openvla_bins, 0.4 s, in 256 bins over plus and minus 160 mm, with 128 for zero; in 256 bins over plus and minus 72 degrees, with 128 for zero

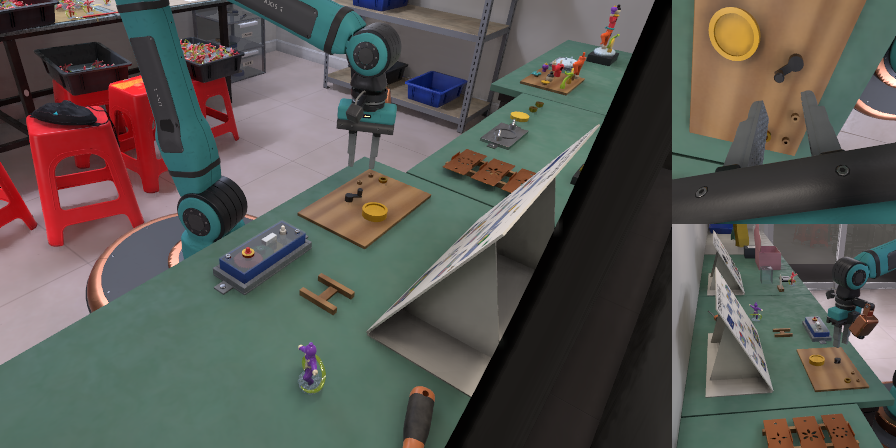R 53 -131 1023, -7 83 56, -99 -13 7, 31. Camera 570, 6 -82 -57

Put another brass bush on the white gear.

161 121 176 128 124 125 73
